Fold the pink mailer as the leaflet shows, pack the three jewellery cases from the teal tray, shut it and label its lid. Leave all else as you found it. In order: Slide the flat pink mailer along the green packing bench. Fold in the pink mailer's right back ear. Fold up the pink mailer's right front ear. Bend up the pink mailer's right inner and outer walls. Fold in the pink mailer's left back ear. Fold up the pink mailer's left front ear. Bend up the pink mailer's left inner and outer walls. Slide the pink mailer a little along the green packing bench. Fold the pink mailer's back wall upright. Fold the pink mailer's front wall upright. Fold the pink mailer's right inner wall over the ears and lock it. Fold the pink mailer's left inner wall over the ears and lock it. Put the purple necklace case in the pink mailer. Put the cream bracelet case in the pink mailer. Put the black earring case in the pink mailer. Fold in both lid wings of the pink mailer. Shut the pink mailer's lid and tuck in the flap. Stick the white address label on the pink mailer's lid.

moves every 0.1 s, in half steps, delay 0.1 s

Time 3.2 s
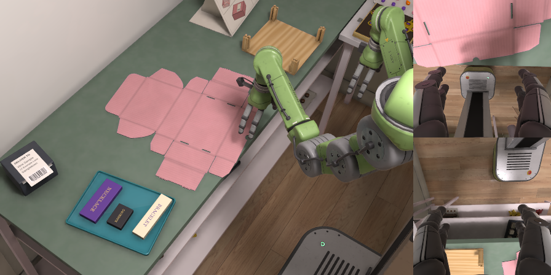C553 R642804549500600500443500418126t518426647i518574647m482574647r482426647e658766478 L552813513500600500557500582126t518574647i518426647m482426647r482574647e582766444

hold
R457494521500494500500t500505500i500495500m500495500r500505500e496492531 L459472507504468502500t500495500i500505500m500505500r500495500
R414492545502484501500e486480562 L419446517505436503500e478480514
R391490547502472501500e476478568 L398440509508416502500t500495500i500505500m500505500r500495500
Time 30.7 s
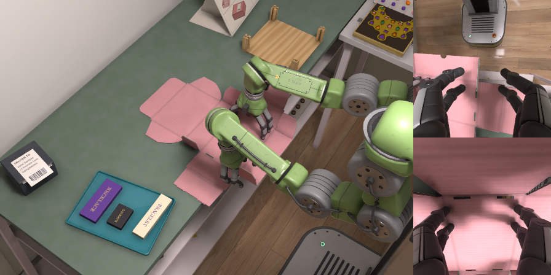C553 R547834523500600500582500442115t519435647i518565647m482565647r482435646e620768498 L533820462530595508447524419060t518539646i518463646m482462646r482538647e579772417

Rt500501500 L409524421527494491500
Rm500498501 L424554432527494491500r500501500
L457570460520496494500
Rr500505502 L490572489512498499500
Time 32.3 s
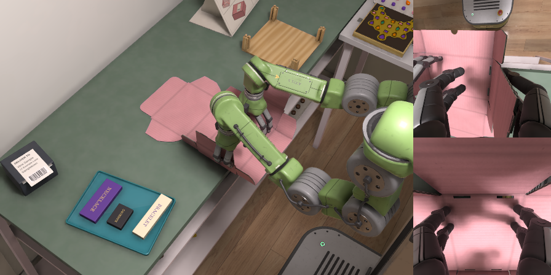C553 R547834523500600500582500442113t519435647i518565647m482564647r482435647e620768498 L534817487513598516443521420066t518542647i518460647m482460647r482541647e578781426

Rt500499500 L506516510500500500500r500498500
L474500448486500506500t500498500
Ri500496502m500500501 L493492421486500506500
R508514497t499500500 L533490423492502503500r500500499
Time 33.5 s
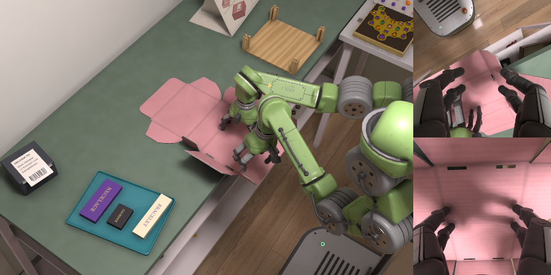C553 R539834512500600500581500442113t519435647i518564646m482565646r482436646e615767495 L546814474484598507406487468064t518540647i518460647m482460647r482540647e596782410

R497520505 L511516514496560531500
R490518511 L508522515496560531500
R483518516500500500500m500498501r500499500 L506528516497560530500
R480518519t499497500i500497501m500496501 L502534519497560530500
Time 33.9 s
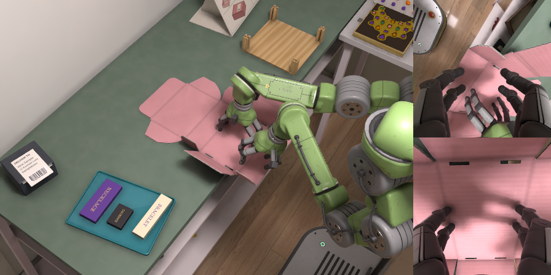C553 R537834513500600501581501442115t519438647i518568646m482568646r482437647e611766496 L548818477466593515407465512065t518540647i518460647m482460647r482540647e601786403

R480518519498498499500i500496502m500495502r500497500 L500542522497560530500
R482518520t499496500i500495502r500496500 L499548521497558530500
R483518521i500494502m500494502 L497560521499542521500
R484520519t500495500r500495499 L490568520501522512500
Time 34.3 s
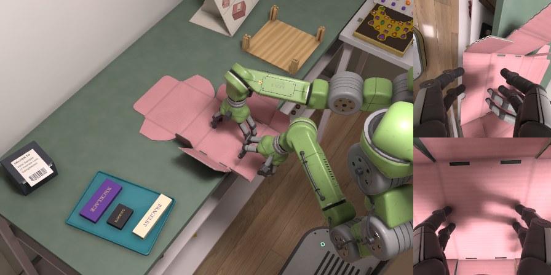C553 R532834517500600500582501442115t518437647i518568646m482567646r482437648e606764498 L547828482457586528428449547065t518540647i518460647m482460647r482540647e604789395

R491520514t500495499i500494501m500494501r500495498 L472548526
R498520508t500495499i500493501m500494502r500494498 L458514531500502500500
Rt500495499m500493502 L463478527494500490500
Rt500495499i500493502 L470454521485498480500
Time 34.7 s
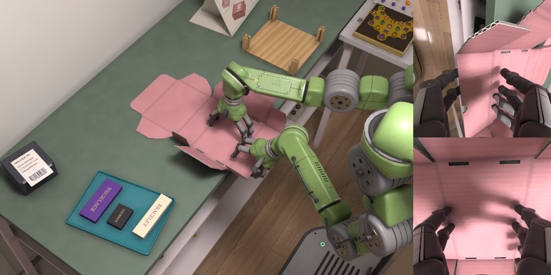C553 R530834518500600500582500442114t518436647i518566646m482566646r482436647e605764499 L542834486457585530431448550065t518540647i518459647m482459647r482540647e603791399

Rt500495499r500495499 L465446523474498466500
L457448530467500453500
Rr500499499 L451458537466500450500i500504500m500504500
Rt499498499r500503500 L458474533473498460500i500505499m500505499
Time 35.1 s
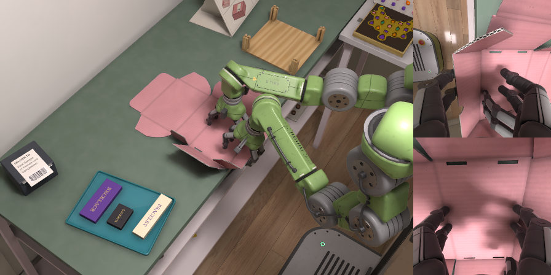C553 R530834518500600499581499442114t519433646i518564647m482564647r482431646e604763500 L534824492486599509420483557068t518540647i518456647m482456647r482540647e585782425

Rm500497501r500503501 L489490508495498491500i500506499m500506499
Ri500497501r500503501 L526502483517498524500
Rt499498500 L540510473524500534500i500506500m500506500
Rt499499500 L533510478520500527500m500505500
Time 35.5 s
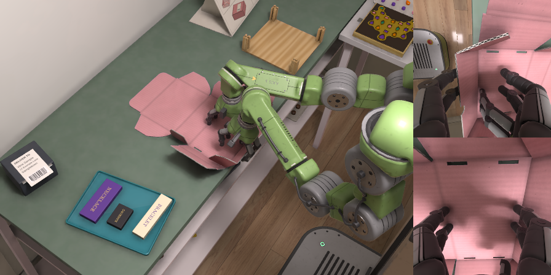C553 R530834518501600499581499442115t518432646i518563647m482563647r482433646e603763500 L536824490479597515421475556064t518541647i518460646m482460646r482540647e590785420

Ri500498501m500498501r500502501 L516508490511500514500
Rt500502501r500503501 Le517454475
Ri500499501m500499500 L499500502500500500500i500501500m500501500
Rt501502501i500499501m500499500r500503501 Li500499500
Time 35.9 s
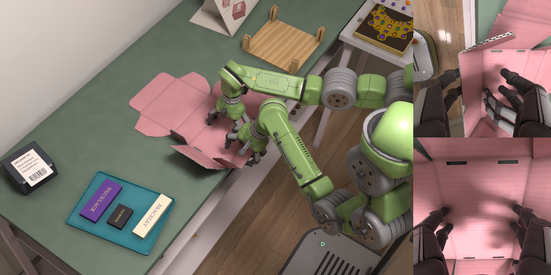C553 R530834518500600499582499442115t518433646i518564647m482564647r482434646e603763500 L538825489473594519423467554062t518541647i518462646m482462646r482540647e594787414

Rt501502501r500503501 L502492496500498500500t500497500i500501500r500497500
Rt501503501m500499501r500503501 L510460483501486498500i500505500m500505500r500495500
L516424472501474494500t500486498i500520496m500520496r500480497
Rt500503500i500499501r500503501 L503416475501454489500t500476494i500536489m500536489r500466490
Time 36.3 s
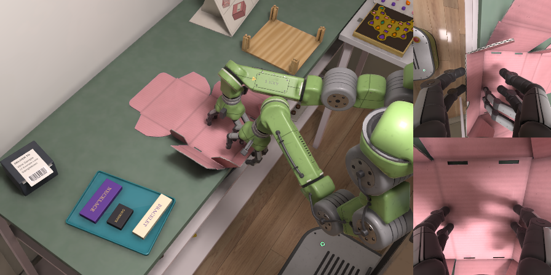C553 R529834518500600500582500442115t518434647i518565647m482564647r482435647e603763499 L539820487472594518419467549058t518538647i518464647m482463647r482537647e594786414

Rm500499500 L483430485502436483500t500500501i500497500m500497500r500502500
Rt500503500i500499500 L457440502502428481500t500509502r500513503
L437448512502428481500
Rm500501500r500504501 L419458525502428483500
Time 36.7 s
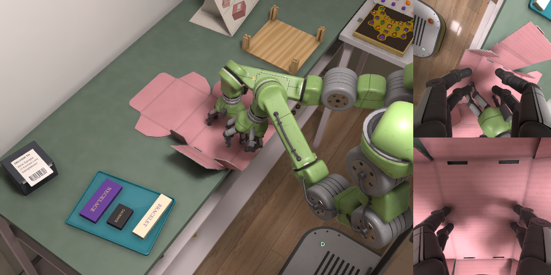C553 R529834518500600499582500442113t518435646i518565647m482564647r482434647e603763500 L531804485479597508402478500050t518534647i518468646m482467646r482533646e585777425

Re510514498 L408470536502430483500i500497501m500497501e417442576
L397486544502430483500e408442576
L392502550503428484500
Ri500499501 L390520554503430484500
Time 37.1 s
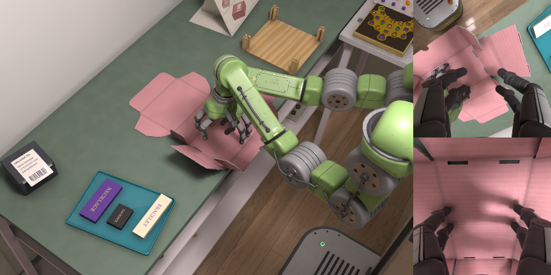C553 R529834518500600499582500442113t518436646i518565646m482565647r482435647e604764500 L510801494490600500414491450055t518535647i518465647m482464647r482535647e566765441

Rt500500501 L394536554504434487500
L413564547505444489500
L435580538505460494500
Ri500498501 L465558523505480498500
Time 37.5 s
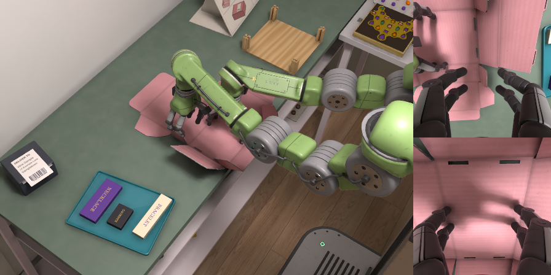C553 R529834519500600499582500442114t518436647i518566646m482565647r482435647e604764499 L491813503501600498440499420055t518535647i518465647m482464647r482535647e548757452

Rt500499499 L489522510504494502500
Rm500499500
Rr500503500
hold
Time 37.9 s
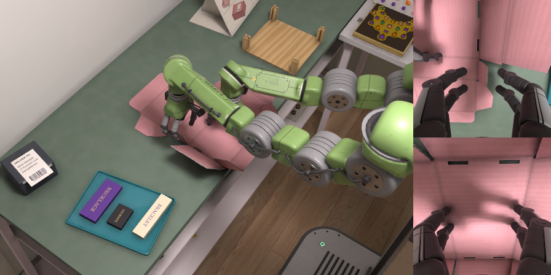C553 R529834518500600499582500442114t518435646i518565647m482565647r482435647e604764499 L489815505501600500443500418055t518535647i518465647m482464647r482535647e546756453

hold
L496528503
L494552508500502500500
L500544513
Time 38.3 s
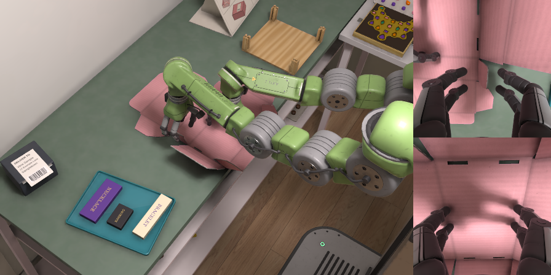C553 R529834518501600499582499442114t518435646i518565647m482565646r482435646e604763499 L488821505501600500442500419055t518535647i518465647m482464647r482535647e546756454

Rr500504502 L508518515501502503500
L510504511
hold
Rt501499501
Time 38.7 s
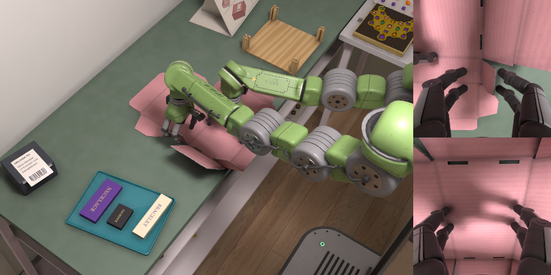C553 R529834518500600500582500442114t518435646i518565647m482565646r482435647e604764499 L489824508500600500441500419055t518535647i518465647m482464647r482535647e546756455

L501500498
Rm500500501
hold
Lm500511501r500489501
Rt500499499m500501500
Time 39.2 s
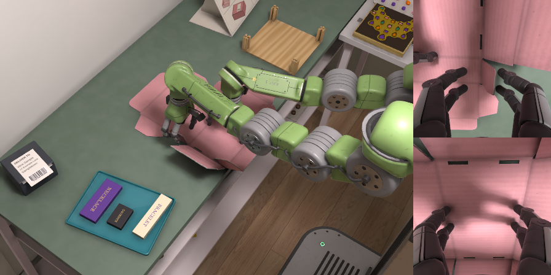C553 R529834518500600500582500442114t519435647i518565647m482565647r482435647e604764499 L489824508500600500441500419055t518535647i518465647m482464647r482535647e546756455

Lm500511501r500489501
Lm500512499r500488499
Lm500513499r500487499
Lm500513498r500487498
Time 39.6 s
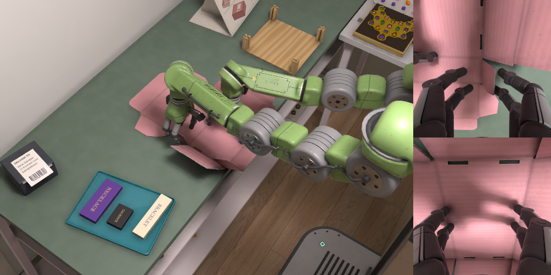C553 R529834518500600499582500442115t519435647i518565647m482565647r482435647e604764499 L489824508500600500441500419055t518535647i518465647m482477648r482523648e546756455

Lm500512498r500487498
Lm500511497r500489497
hold
Rt499501500 Lm500505498r500493497
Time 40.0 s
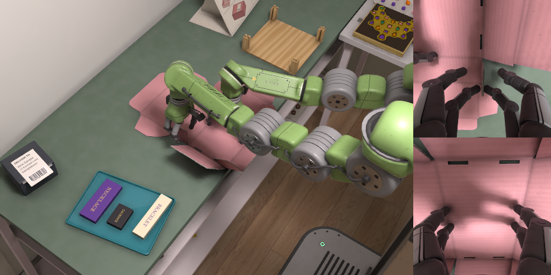C553 R529834518500600499582500442115t519434646i518565647m482565647r482435647e604764499 L489824508500600500441500419055t518535647i518465647m482492645r482508646e546756455

Lm500508497r500490496
Ri500498500 Lm500511496r500487494
Rr500503500 Lm500513495r500485493
Lm500514494r500485492
Lm500515493r500484492
L503498499m500516492
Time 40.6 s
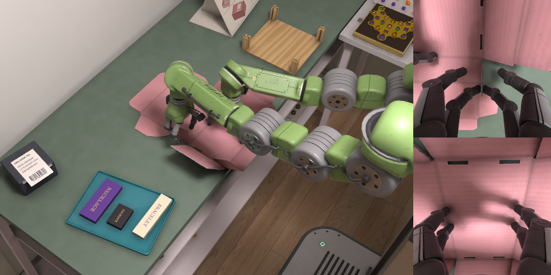C553 R529834518500600499582500442114t518435646i518565646m482565647r482435646e604764499 L489824508500600500441500419055t518535647i518465647m482493646r482507645e546756455

Rt501500501r500503501
Ri500497501
L503498499
hold
Rr500502501 L504496497
Rt501500500 L513488491
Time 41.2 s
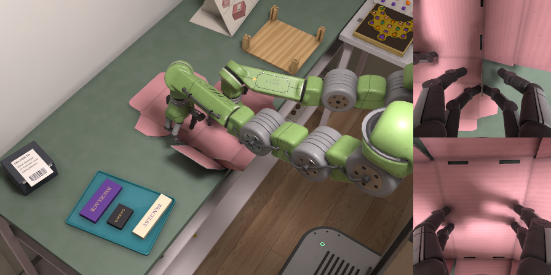C553 R529834518500600499582500443114t518435647i518565646m482565647r482436647e604764499 L490824508500600500441500419055t518535647i518465647m482493645r482507645e546757455

L523480484
L529478481
Ri500497502 L533482478
L533486478
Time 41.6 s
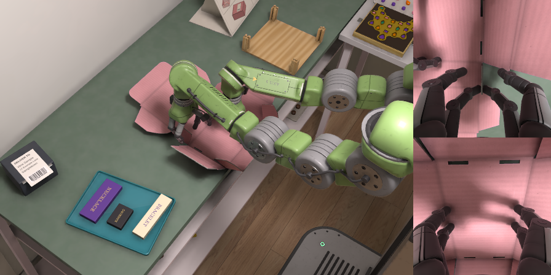C553 R529834518500600499582500443114t519436647i518566646m482566646r482436647e604764499 L494820504499600500441500419055t518535647i518465647m482493645r482507645e551764451

Rt500498499m500499500r500501500 L533488478
L535494477
Rt500497499i500495501 L535500477
Rm500499500 L535506477
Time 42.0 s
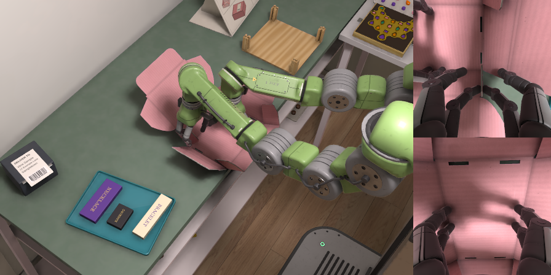C553 R529834518500600500582500443114t518437647i518566647m482566646r482436647e604764499 L499818500499600501441500419055t518535647i518465647m482493645r482507645e555768447

R511518501t500496499r500500501 L535510477
R510510503 L534516476
R511498501r500500501 L531522477
R514478498t501497499 L530528479
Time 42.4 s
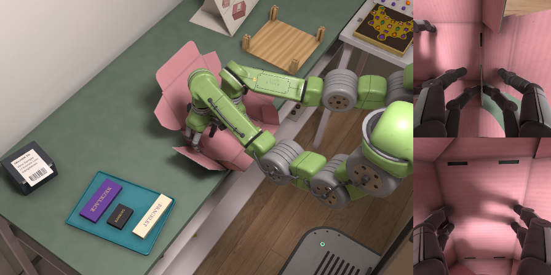C553 R530834518500600499582500443113t518435646i518564647m482565646r482435647e605764499 L507820495499600501441500419055t518535647i518465647m482493645r482507645e562775441

R516458494t500499500r500501500 L529532481
R515454492502504501500t500501500i500502499 L523530484m500503499r500497499
R513468491t500502501i500503499 L514524489m500505498r500495498
R507484495 L505518494m500507497r500493497
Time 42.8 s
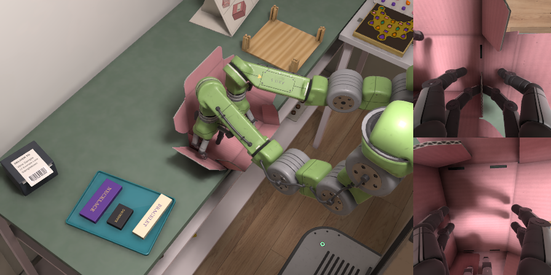C553 R533826517499600500581501442113t519434646i518563647m482565646r482436647e609763498 L512824492499600501441500419055t518535647i518465647m482493645r482507645e566779438

L501510498m500510496r500490496
Rr500499500 Lm500513495r500487495
Lm500514494
R504496497t500503500i500497500m500496500r500502500
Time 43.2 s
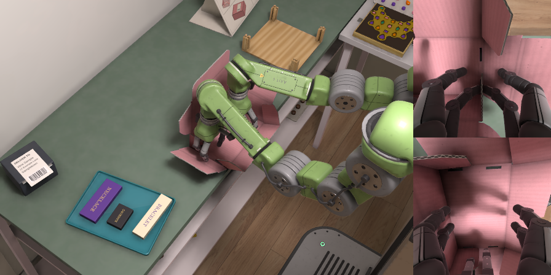C553 R533825516500600500581500441114t519435647i518564647m482565646r482435647e609763498 L512825492499600501441500419055t518535647i518465647m482493645r482507645e566779438

R515484487t500509500i500492500m500491500r500508500 L501506498
R526470477501500503500t500512500i500488500m500487500r500511500e531494486 Le497502501
R531468468506500510500t500510500i500488500m500487500r500511500
R530470466512500517500t500506500i500488500m500487500r500511500
